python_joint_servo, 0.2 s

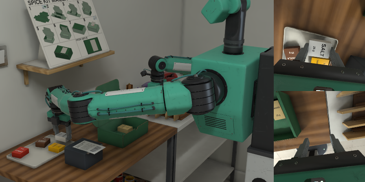R joints 63 49 -65 117 76 -101 63, 505 -225 941, -1 -1 -100, 0 -100 1, 60. L joints 79 28 -90 63 90 -76 -52, 745 199 869, 2 -14 -99, -100 -8 -1, 58. Torso joints 646. Base. Camera -468 1474 1652, 51 -80 -31, -84 -54 1
right.servo_j([1.093, 0.855, -1.138, 2.050, 1.319, -1.769, 1.104])
right.gripper.move(0.060)
left.servo_j([1.379, 0.493, -1.565, 1.092, 1.569, -1.320, -0.909])
left.gripper.move(0.058)
torso.move(0.646)
base.move(0.000, 0.000, 0.000)

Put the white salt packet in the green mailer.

right.servo_j([1.093, 0.855, -1.138, 2.051, 1.319, -1.769, 1.105])
left.servo_j([1.422, 0.582, -1.545, 1.266, 1.567, -1.372, -0.805])
left.gripper.move(0.046)
